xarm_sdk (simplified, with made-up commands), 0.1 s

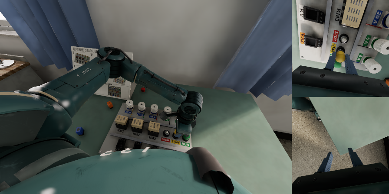R 300 -449 170, 0 1 -100, 100 0 0, 50. L 372 -7 70, 0 0 -100, 98 21 0, 28. Base. Head 25 47. Camera 102 34 549, 62 29 -73, 42 -91 0
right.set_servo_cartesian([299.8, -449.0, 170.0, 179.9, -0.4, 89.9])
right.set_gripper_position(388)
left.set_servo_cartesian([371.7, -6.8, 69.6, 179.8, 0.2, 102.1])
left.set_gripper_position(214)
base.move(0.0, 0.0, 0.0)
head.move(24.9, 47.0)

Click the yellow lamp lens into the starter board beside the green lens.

left.set_servo_cartesian([371.7, -6.8, 64.6, 179.8, 0.2, 102.2])
left.set_gripper_position(7)
base.move(0.0, 0.1, 0.0)
